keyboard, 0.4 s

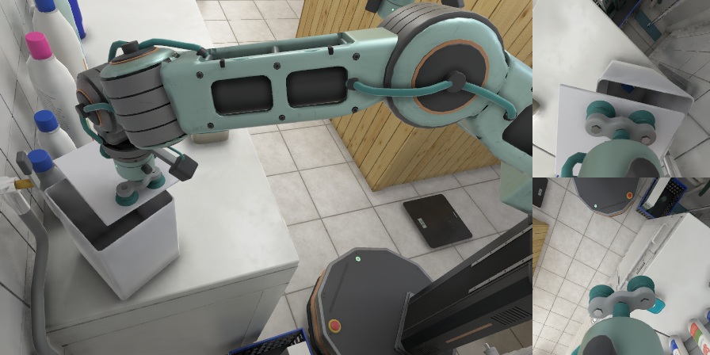R 268 336 606, 0 100 0, -45 0 -89, 40. L -124 461 310, 0 100 1, -69 1 -72, 0. Camera 698, 12 78 61, 99 -15 0

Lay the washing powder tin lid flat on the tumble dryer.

L> f2 w37 e5
